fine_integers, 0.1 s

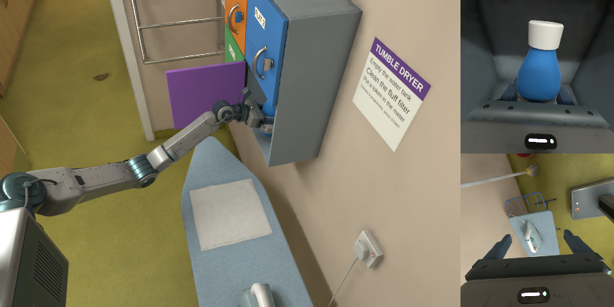R 447 -383 1276, 26 19 -95, -96 19 -22, 110. L 871 533 1235, 97 -1 -26, -1 -100 0, 65. Camera 458 -333 2043, 18 65 -74, 97 -25 1
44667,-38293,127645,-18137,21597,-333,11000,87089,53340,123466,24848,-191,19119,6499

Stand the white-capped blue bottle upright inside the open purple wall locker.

44494,-38355,127686,-18128,21579,-343,11000,90075,53188,122283,24866,-151,19133,5903
